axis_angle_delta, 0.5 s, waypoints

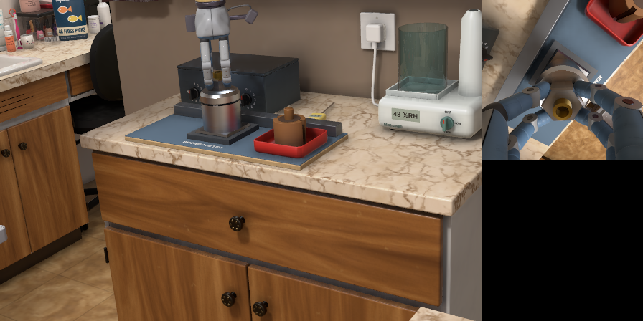R 842 -280 130, 0 0 -100, -81 -59 0, 24, tips 19 -20 145, 18 20 145, -18 20 145, -18 -20 145. Camera -345 -1205 517, 75 56 -35, 57 -82 -8

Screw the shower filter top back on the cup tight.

position: 0.0 0.0 -0.1; rotation: 0.01 0.00 -1.00 48.9; gripper: 0.9; thumb: -0.1 2.3 -1.0; index: 0.1 -3.3 -1.6; middle: 0.1 -3.4 -1.8; ring: 0.1 3.4 -1.7
